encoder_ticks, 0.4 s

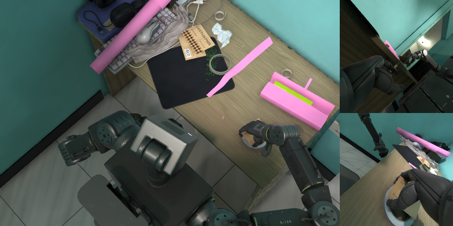R joints 73 42 -89 105 101 -53 -31, 427 -47 777, -14 2 -99, 4 100 1, 36, tips 13 13 105, 20 69 105, 5 54 104, -8 34 51, -18 34 46. L joints -32 28 -3 97 145 -64 -42, 274 157 713, -10 -99 13, -98 8 -17, 15, tips 12 -20 105, 13 -59 105, 6 -37 62, -8 -34 55, -18 -32 50. Torso joints 604. Camera -138 -296 2359, 25 31 -92, 71 -70 -4
2879,2526,1033,3244,3197,1448,1690,36,13,13,105,20,69,105,5,54,104,-8,34,51,-18,34,46,1685,2369,2012,3152,3702,1323,1567,15,12,-20,105,13,-59,105,6,-37,62,-8,-34,55,-18,-32,50,604

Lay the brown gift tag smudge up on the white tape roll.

2877,2526,1033,3241,3196,1449,1687,21,13,17,104,20,68,105,5,54,104,-8,34,51,-18,34,46,1771,2270,2006,3007,3755,1288,1648,15,12,-20,105,13,-58,105,6,-36,61,-8,-34,55,-18,-32,50,604
